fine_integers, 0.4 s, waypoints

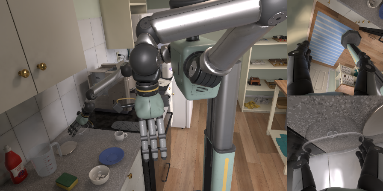R 789 -269 54, 52 -24 -82, 51 85 8, 126, tips 0 -76 143, 23 69 146, 0 72 146, -23 67 147. L 322 464 441, 0 0 -100, 0 -100 0, 126, tips 0 76 145, 23 -74 147, 0 -74 147, -23 -74 147. Base. Camera 352 936 790, -3 -91 -41, -99 7 -9
78871,-26850,5373,7109,24337,-1124,12610,0,-7562,14337,2303,6887,14606,0,7169,14574,-2303,6660,14685,32239,46416,44141,-31410,6,47,12610,0,7571,14488,2303,-7407,14654,0,-7407,14654,-2303,-7407,14654,0,0,0

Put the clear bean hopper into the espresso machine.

78963,-26881,5376,7108,24334,-1124,11507,0,-6769,14702,2303,6308,14852,0,6523,14837,-2303,6144,14800,32222,46432,44145,-31406,1,43,12610,0,7573,14486,2303,-7409,14653,0,-7409,14652,-2303,-7410,14652,-11,-1,0
